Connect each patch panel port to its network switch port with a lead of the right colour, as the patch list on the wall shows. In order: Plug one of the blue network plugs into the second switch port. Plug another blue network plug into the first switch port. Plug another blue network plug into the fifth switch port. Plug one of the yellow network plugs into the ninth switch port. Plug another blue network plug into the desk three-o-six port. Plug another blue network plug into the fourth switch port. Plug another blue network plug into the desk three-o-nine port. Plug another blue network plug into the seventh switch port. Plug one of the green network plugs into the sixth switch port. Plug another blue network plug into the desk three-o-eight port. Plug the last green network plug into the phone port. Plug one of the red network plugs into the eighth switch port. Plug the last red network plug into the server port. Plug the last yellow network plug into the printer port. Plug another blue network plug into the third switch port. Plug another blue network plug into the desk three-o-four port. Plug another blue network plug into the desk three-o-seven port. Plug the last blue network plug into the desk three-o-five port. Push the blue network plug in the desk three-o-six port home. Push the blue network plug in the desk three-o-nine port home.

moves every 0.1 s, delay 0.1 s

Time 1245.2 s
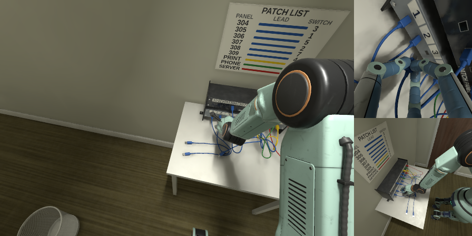C552 R560668370516567572592463514004t500487647i503502643m491510646e551544293

R516513513
R508505514502500499500
R503500510t500509496i497498499m508491495
Rt500508496i498499499
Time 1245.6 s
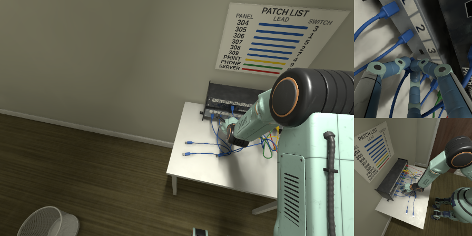C552 R565671375517564575591461512004t500487647i503502643m490510647e553550297

hold
Rm507491496
Rt500508497i499499499
Rm507492496
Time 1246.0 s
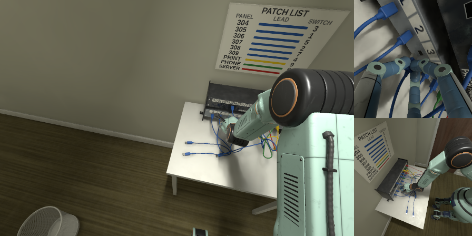C552 R565671375517563575591461512005t500487647i503502643m490510647e553550297

R500500500501500500500t500507497
R500500501503504501500i499500500m506492496
R500500503506509501500t500506497i500500501m505493496
R500499503507511501500i501501501m504493497
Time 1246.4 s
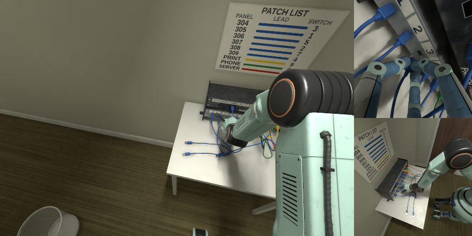C552 R565671376521560577592461504005t500486647i503502644m490510647e552551298

R500499502507510501500
R500499500504506500500
hold
R500500500
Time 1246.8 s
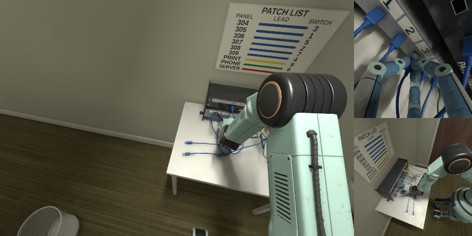C552 R565671376529555578592462493006t500486647i504502644m490510647e549553299

hold
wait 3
R500500501
R501501504
R501501505i499500500m505493497
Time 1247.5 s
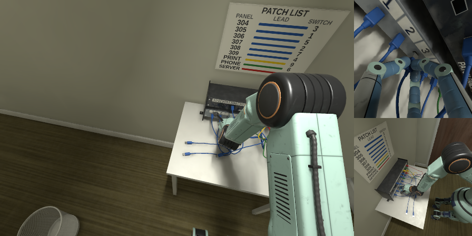C552 R565671377529555578592462493006t500486647i504502644m490510647e549554299

R501500504
hold
hold
hold
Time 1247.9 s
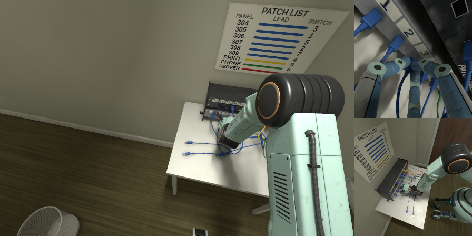C552 R565671378529555578592462493006t500486647i504502644m490510647e549554299

hold
hold
Rm504493497
hold
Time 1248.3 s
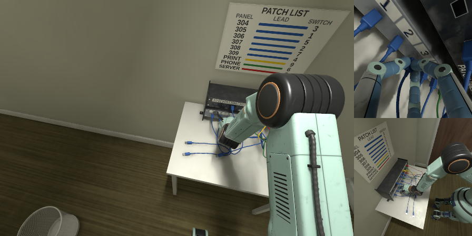C552 R565671378529555578592462493006t500486647i504502644m490510647e549554299

Ri501500500
hold
hold
Ri499500500m505493497
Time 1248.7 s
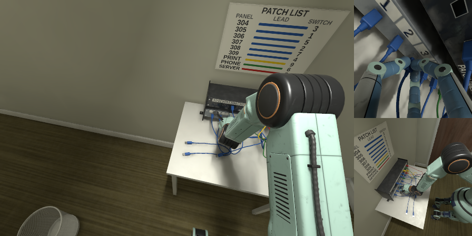C552 R565671378529555578592462493006t500487647i504502644m490510647e549554299

Ri499499499
R501500503t500507497m506492496
R501500504
R501500505
R501500506i499499499
Ri498499499m507492496
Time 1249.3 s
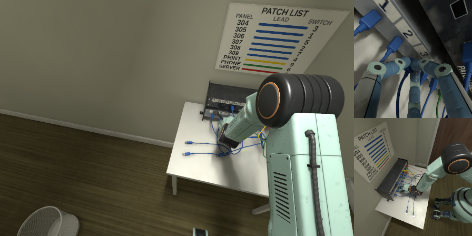C552 R565671379529555578592462493005t500487647i504502644m490510647e549554300

Rt500508496
Ri498499499m507491495
hold
Ri497499499m508491495
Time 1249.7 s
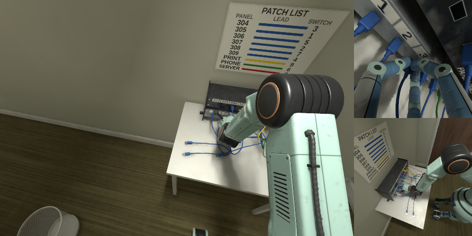C552 R566671379529555578592462493004t500487647i503501643m490510647e549554300

Rt500509496i496498498m509490494
Rm510490494
hold
R501501501t500506497i500500499m506492496
R501501500t500499499i508505502m499497498
R501500499t500494500i513508503m494500500
R501499498t500494500i514508504m493500500
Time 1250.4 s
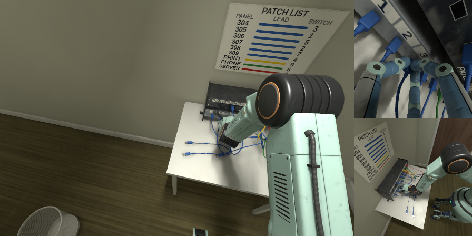C552 R566671379529555578592462493011t500484647i508504644m489510646e549554299

R499499494t500494500i512507503m493500501
R498500490t500497500i509506501m496500500
R498503488t500499500i507505501
R498506489t500501500m500500499
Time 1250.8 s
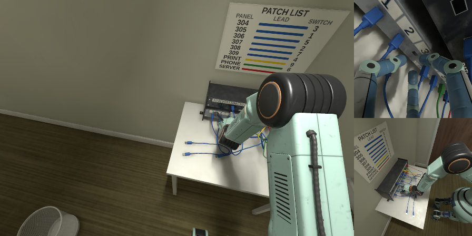C552 R565671375529556578592462494027t500479647i520511647m482510647e549553299

R499505494i502502500
Ri500501500
R500500499i498500500m500500501
R500500499i497499500
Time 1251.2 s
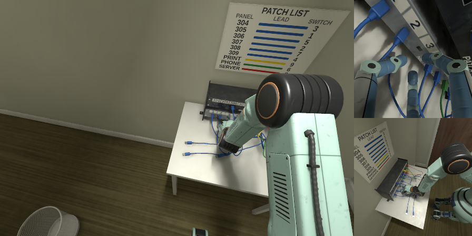C552 R565672374529555578592462493027t500480647i522513647m483510646e549554299

Ri496499500
Rt500499500m500501500
R499501499499497500500i498499499
R497502497498494500500
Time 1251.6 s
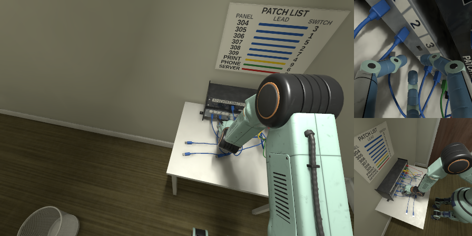C552 R565673373527556578592462495026t500480647i518511647m483510647e549554299

R496503495497489500500
R495504494496485499500i500499500
R495505494495484499500
R495506494494483499500
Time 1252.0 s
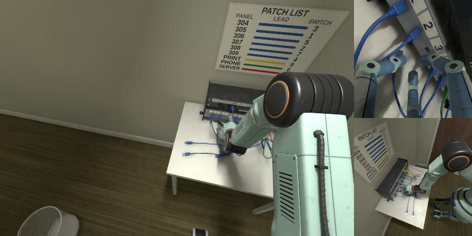C552 R562675371513560579591461515026t500479647i518510646m482511647e554553298

R498508495494482499500
R500510497493482500500
R501511499493483500500
R503511499494483500500
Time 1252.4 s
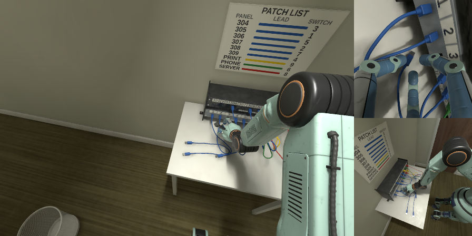C552 R561679370494568573583463542025t500479647i518510646m482511647e560553298

R507509501496483500500
R511506504498483500500
R510505504499486500500
R508503503499490500500
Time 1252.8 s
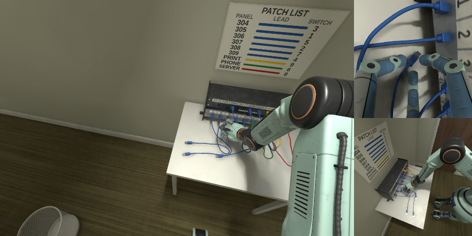C552 R564682370478571567571464561025t500479647i518510646m482511647e568556298

R504501502500494500500
hold
hold
hold
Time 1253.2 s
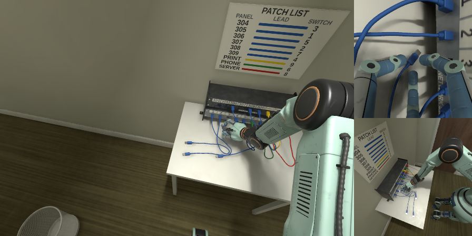C552 R565682371475571566567464565026t500479647i518510646m482510647e570557298

R501501503500497501500
R503502506501494501500
R503504508501493501500
R502506509501493501500m500500499
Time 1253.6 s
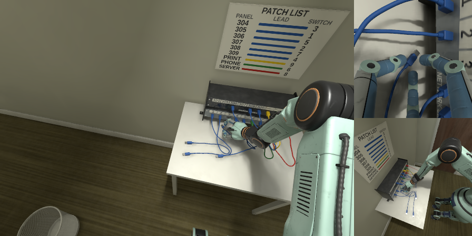C552 R565683373470570565563464568026t500479647i518510646m482510647e572560298

R500508508501495500500
R499509507
R498509506
R498509505
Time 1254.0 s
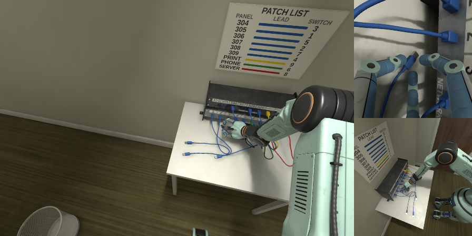C552 R565686376468570564560463571025t500479647i518510646m482510646e573564300

Rm500500501
R500503501
hold
hold
R500503500t500503501i496498500m505498500
